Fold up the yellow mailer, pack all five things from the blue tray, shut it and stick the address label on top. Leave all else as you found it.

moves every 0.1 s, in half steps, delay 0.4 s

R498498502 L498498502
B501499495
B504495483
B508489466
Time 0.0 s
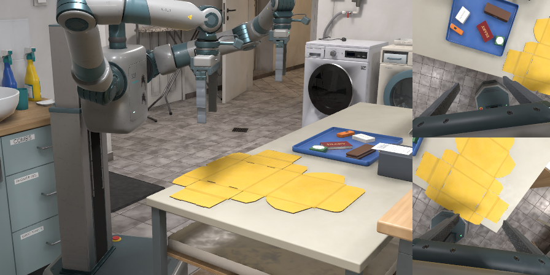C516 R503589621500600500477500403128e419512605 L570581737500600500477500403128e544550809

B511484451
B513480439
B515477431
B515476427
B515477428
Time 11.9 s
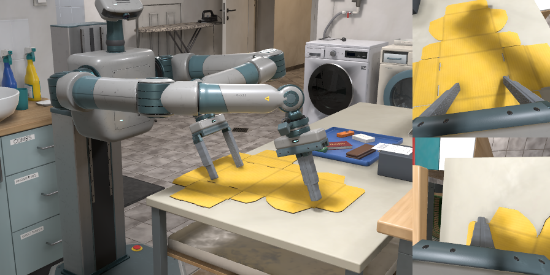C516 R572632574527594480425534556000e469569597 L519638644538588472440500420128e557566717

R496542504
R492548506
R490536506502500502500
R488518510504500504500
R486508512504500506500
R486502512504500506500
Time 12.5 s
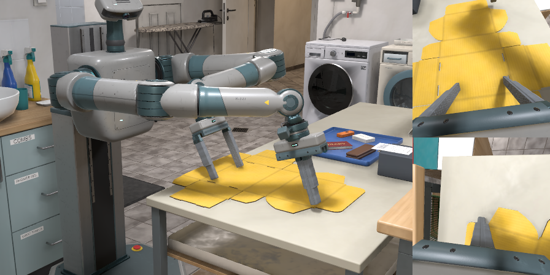C516 R572636574527594480425534556000e469570597 L519638644538588472440500420128e557566717

R488498510
R490488506
R490476506
R488458508502498502500
R486446510504498504500
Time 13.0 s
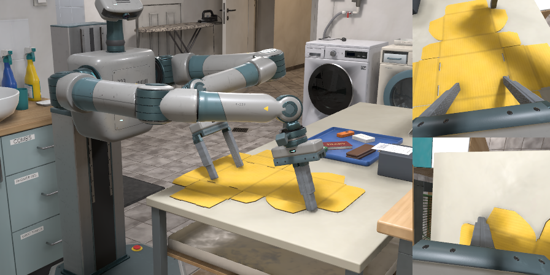C516 R570639575525595481424531557000e468573596 L519638644538588472440500420128e557566717

R482434514506498506500e504462508
R478426518506500508500
R470424524508500512500
R464426530510498514500
R456432536512498516500
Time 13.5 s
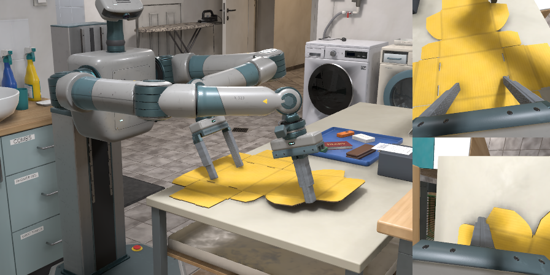C516 R569633576524595482424530557000e467570595 L519638644537588472440500420128e557566717

R450438539514498516500
R450458543526496514500
R452476545538496508500
R456494546550494503500
R458508546554494497500e464534460
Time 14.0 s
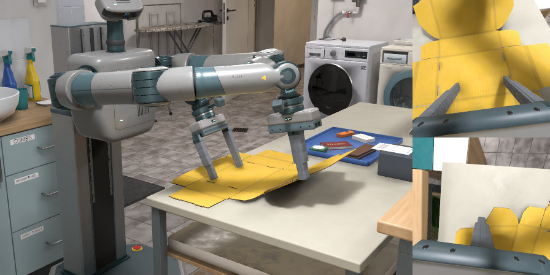C516 R564618579519597486422523559000e467561596 L518638644537589472440500420128e557566717

R459524548554494493500
R466538546552496491500
R472538538552500487500
R476544536552500485500
R482550534550502481500
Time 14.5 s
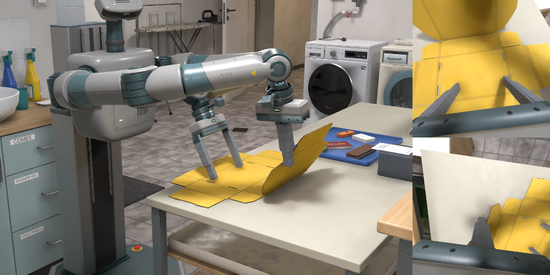C516 R555613587517598513420506560000e461560591 L518638644537588472440500420128e557566717

R484554534550502481500
R486574532548504481500
R492578530548504477500
R494560524546506472500
R492556524544506472500e448602487
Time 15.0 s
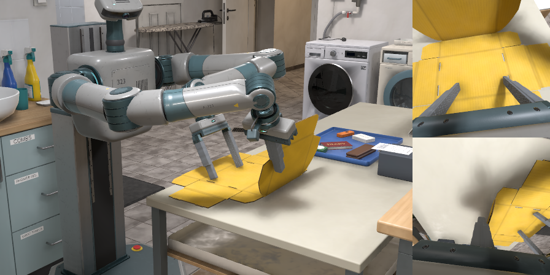C516 R551618594528585545420495560000e451573582 L518638644537588472440500420128e557566717

R488544522532504478500
R484524518
R486506514
R488494512
R492484508502500502500
